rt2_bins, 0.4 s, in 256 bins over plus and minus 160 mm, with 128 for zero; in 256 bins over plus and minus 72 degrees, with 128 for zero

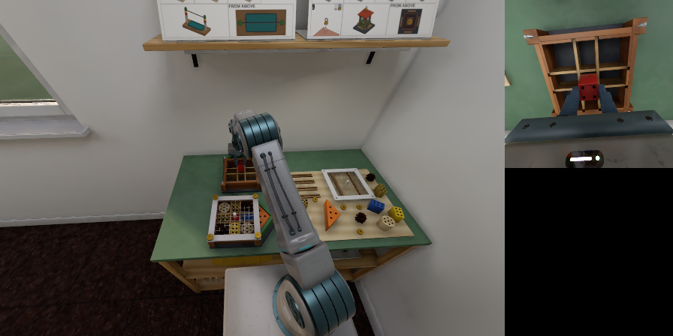R 675 158 121, 1 0 -100, 2 100 0, 32. Base. Camera 4 144 772, 69 -5 -72, -7 -100 0

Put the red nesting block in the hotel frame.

0 128 128 107 128 128 128 203 128 128 128
